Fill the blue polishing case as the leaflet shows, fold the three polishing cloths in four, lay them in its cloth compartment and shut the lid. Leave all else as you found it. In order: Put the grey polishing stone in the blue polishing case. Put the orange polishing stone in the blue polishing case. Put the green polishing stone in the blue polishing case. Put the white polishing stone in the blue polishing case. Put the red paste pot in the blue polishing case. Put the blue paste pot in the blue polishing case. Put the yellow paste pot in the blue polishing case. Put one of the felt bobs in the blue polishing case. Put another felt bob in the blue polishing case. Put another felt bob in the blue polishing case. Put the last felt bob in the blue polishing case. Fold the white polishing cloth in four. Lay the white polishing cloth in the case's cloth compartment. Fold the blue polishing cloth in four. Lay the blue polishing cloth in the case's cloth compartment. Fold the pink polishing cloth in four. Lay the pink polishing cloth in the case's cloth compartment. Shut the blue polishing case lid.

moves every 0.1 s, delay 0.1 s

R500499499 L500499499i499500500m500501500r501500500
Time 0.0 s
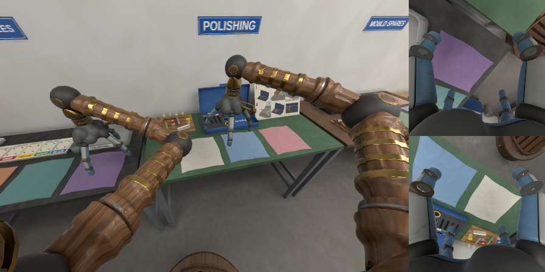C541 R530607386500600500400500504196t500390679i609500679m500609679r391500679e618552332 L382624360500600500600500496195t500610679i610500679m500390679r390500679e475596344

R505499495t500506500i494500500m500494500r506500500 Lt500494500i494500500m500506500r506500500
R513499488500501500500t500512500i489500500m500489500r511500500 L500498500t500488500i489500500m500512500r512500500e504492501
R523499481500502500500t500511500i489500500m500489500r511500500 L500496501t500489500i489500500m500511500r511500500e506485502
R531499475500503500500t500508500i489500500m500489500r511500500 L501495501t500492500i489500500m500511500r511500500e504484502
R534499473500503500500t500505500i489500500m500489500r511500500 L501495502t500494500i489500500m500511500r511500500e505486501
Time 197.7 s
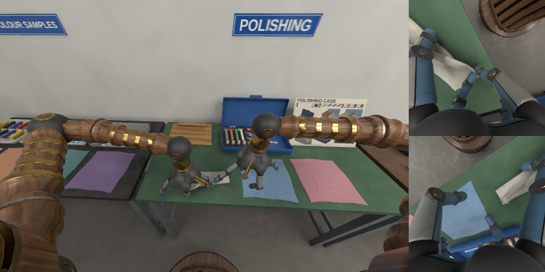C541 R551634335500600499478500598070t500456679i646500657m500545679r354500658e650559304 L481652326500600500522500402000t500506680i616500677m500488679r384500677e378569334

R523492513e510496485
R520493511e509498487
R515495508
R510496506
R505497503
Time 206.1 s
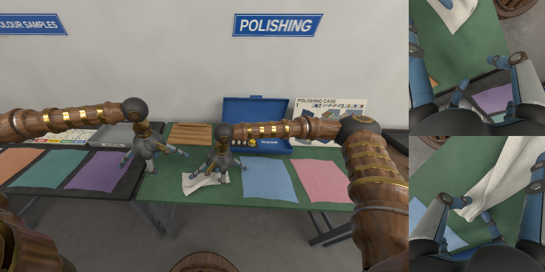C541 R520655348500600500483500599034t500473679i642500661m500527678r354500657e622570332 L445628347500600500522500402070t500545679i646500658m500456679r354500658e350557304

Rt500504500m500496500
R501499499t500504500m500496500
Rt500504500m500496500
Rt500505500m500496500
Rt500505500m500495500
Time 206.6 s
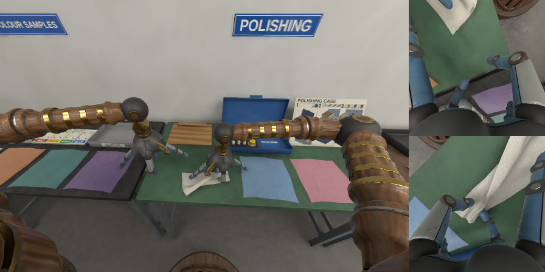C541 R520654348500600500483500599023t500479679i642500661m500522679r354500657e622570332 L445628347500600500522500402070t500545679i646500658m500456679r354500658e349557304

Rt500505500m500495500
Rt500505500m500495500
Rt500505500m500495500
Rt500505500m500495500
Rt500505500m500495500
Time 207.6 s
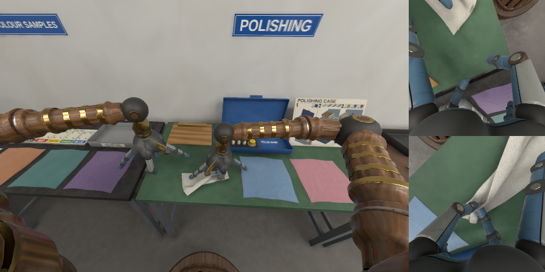C541 R520654348500600500483500599000t500491682i642500661m501511683r354500657e622570332 L445628347500600500522500402070t500545679i646500658m500456679r354500658e350557304

Rt500512493i502500498m499482491r503500502
Rt500521487i499500501m499470483r507500506
Rt500528482i495500504m499462475r508500506
Ri493500505r508500506
Ri492500506m499463475r508500506
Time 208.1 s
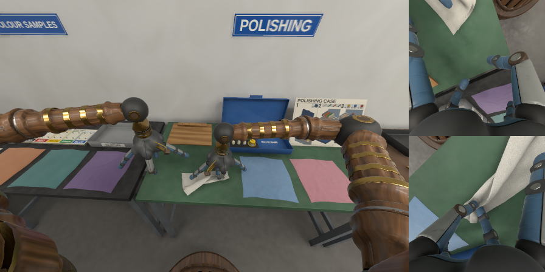C541 R520654348500600500483500599000t500490682i636500666m501508683r362500664e622570332 L445628347500600500522500402070t500545679i646500658m500456679r354500658e350557304

Ri492500506r508500505
Ri492500505r508500505
Ri496500502r508500505
Ri499500501r507500504
R501499499i496500502r507500504
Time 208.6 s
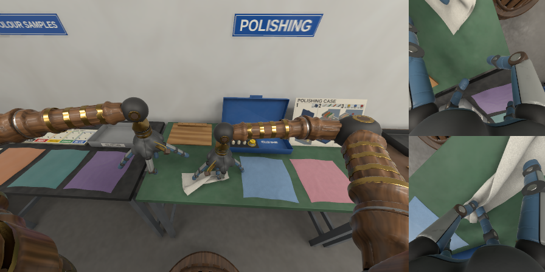C541 R520654348500600500483500599000t500490682i628500671m501508683r374500672e622570332 L445628347500600500522500402070t500545679i646500658m500456679r354500658e350557304

R501496498r507500504
R501492496i497500501r506500503
R500487495i497500501r506500503
R500484494i496500502
R501483493500501499500i494500503e498487501
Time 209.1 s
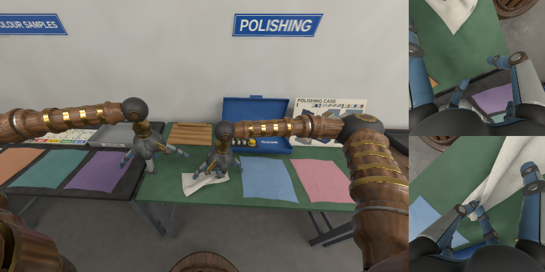C541 R520649346500600500483500599000t500490682i621500675m501508683r384500676e622567331 L445629347500600500522500402070t500545679i646500658m500456679r354500658e349557304

R501483494i495500502
R501484493
R501486490i498500501
R501487488
R501491485
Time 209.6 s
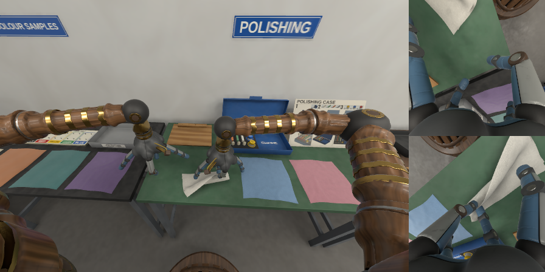C541 R520643342500600500484500599000t500490682i616500677m501508683r384500677e623563331 L445630347500600500522500402070t500545679i646500658m500456679r354500658e349558304

R501497483
R501500482e501499499
R501503482e501499499
R500505483
R500507484
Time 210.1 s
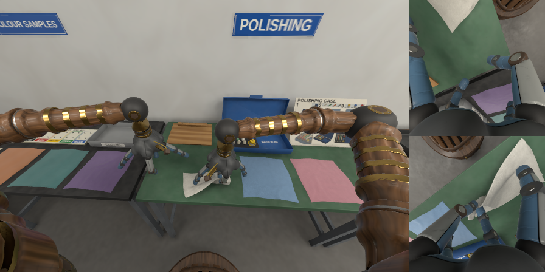C541 R520641333501600500484500599000t500490682i616500677m501508683r384500677e623560331 L445628347500600500522500402070t500545679i646500658m500456679r354500658e350557304

R501510485
R501512487
R501512488
R501511489
R501510490
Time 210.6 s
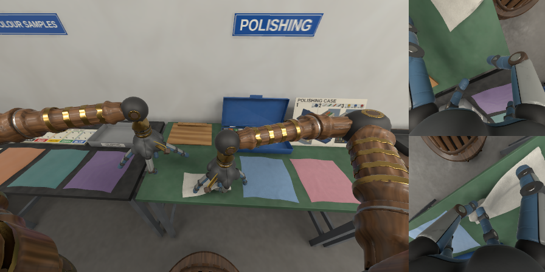C541 R520648326501600500484500599000t500490682i616500677m501508683r384500677e623565331 L445628347500600500522500402070t500545679i646500658m500456679r354500658e350557304

R501508492
R501506494
hold
hold
hold
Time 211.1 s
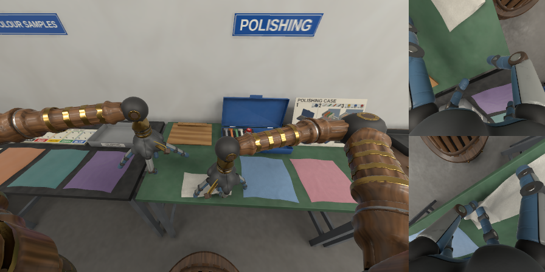C541 R520650324501600500484500599000t500490682i616500677m501508683r384500677e622567331 L445628347500600500522500402070t500545679i646500658m500456679r354500658e350557304

hold
Rt500523486i504500498m499470480r496500498
Rt500508492i516500491m499490491r483500491
Rt500491497i522500486m499511498r479500487
Rt500489497i517500489m499513497r479500486
Rt500487499i515500489m499515498r484500488
Rt500494500m500508500
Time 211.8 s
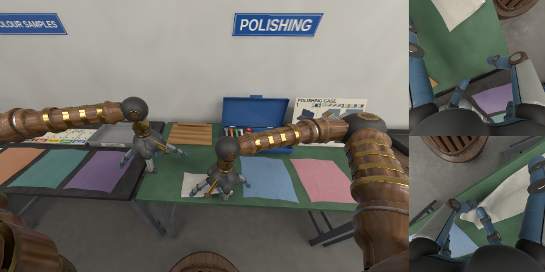C541 R520650324501600500484500599015t500482679i637500665m500516679r361500663e622567331 L445628347500600500522500402070t500545679i646500658m500456679r354500658e350557304

Rt500499500i507500494m500502500
hold
Rm500499500
Rt500501500
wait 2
R501492497t500497500m500503500
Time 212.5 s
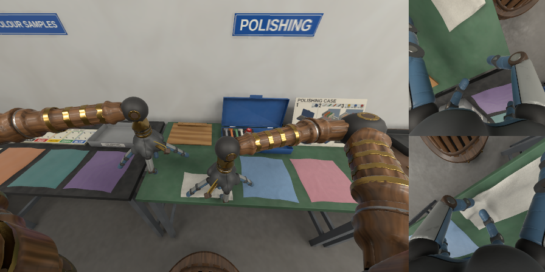C541 R520650324501600500484500599022t500479679i646500657m500521679r354500658e622567331 L445628347500600500522500402070t500545679i646500658m500456679r354500658e350557304

R501484496
R501476498e500484499
R501473499500499500500e503481498
R502479501500494500500
R503487503500488500500t500497500m500503500
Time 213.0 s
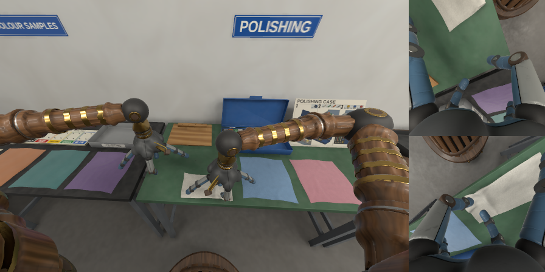C541 R520641324500600500482500598028t500476679i646500657m500524679r354500658e623560330 L445629347500600500522500402070t500545679i646500658m500456679r354500658e350558305

R503491505500486500500t500491500m500509500
R503494505500485500500t500486500m500514500
R503495505500484500500t500484500m500517500
R503495506500484500500t500488500m500514500
R503495507500484500500
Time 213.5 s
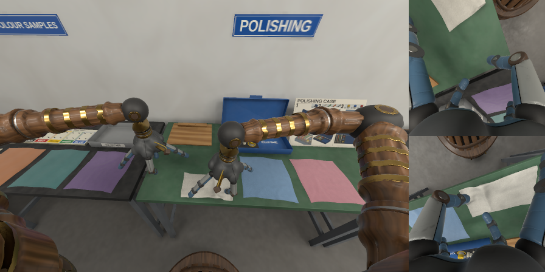C541 R522637327500600500455500589060t500460679i646500657m500539678r354500658e625559329 L445629347500600500522500402070t500545679i646500658m500456679r354500658e349557304

R504496507500485500500e504497497
R504496507500485500500
R503495507500484500500
R503495507501484500500
R504496507501485500500
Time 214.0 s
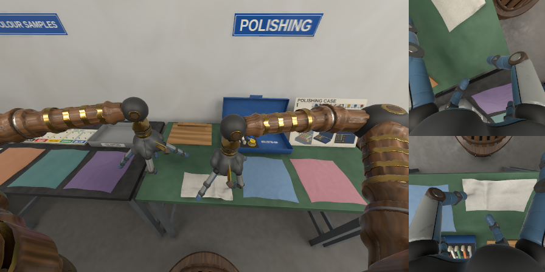C541 R523634332500600500430500571070t500456679i646500657m500545679r354500658e627558328 L445628347500600500522500402070t500545679i646500658m500456679r354500658e349557304

R504496507500485500500
R504495508500485500500
R504495508500485500500e503498498
R503495507500484500500
R503495507501484500500
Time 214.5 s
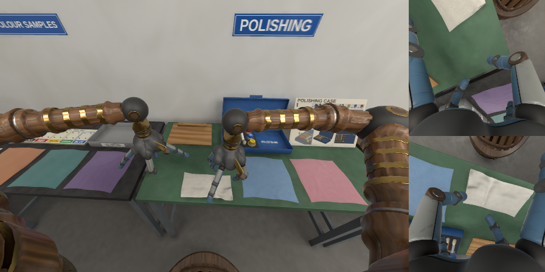C541 R525632336500600500412500547070t500456679i646500657m500545679r354500658e629558326 L445628347500600500522500402070t500545679i646500658m500456679r354500658e349557304

R503496507501485500500
R504496507500485500500
R504496507500485500500
R504496507500486500500
R503496506500487500500e499499500
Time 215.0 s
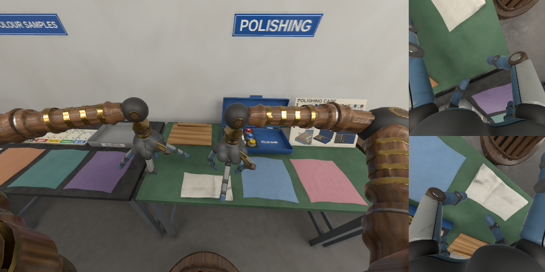C541 R527629341500600500401500515070t500456679i646500657m500545679r354500658e630560326 L445628347500600500522500402070t500545679i646500658m500456679r354500658e349557304

R502496504501490500500e499497500
R502497502501493500500
hold
R501499500
hold
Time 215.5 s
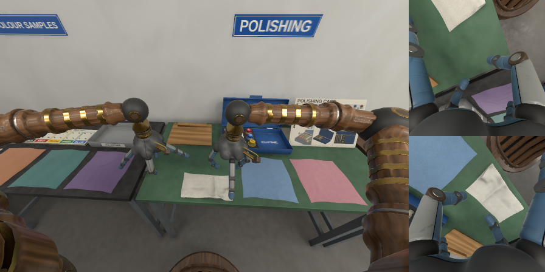C541 R527629343500600500400500504070t500456679i646500657m500545679r354500658e630559325 L445629347500600500522500402070t500545679i646500658m500456679r354500658e349557304

hold
R494503496
R488507493
R482510491
R477511489
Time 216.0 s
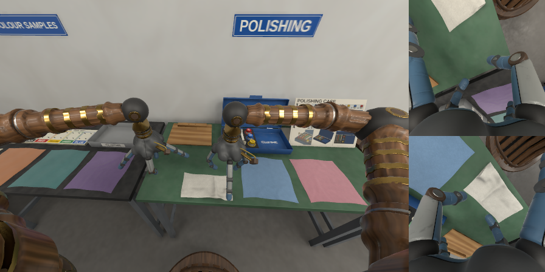C541 R524631342500600500400500504070t500456679i646500657m500545679r354500658e626561329 L445629347500600500522500402070t500545679i646500658m500456679r354500658e349557305

R475512488e474504516
R476513488500500500500
R477515489
R479517490
R484521491
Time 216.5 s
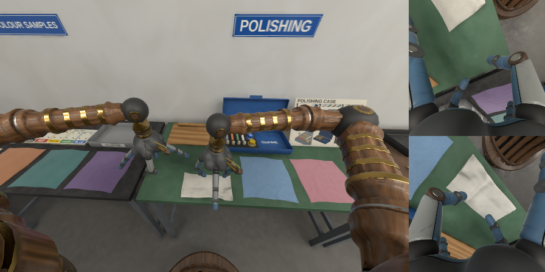C541 R510639336500600500400500504070t500456679i646500657m500545679r354500658e613565337 L445629347500600500522500402070t500545679i646500658m500456679r354500658e350557305

R488524493
R492525495e490513504
R495522497e493511503
R498517498 Le500502501
R501512498e501510499
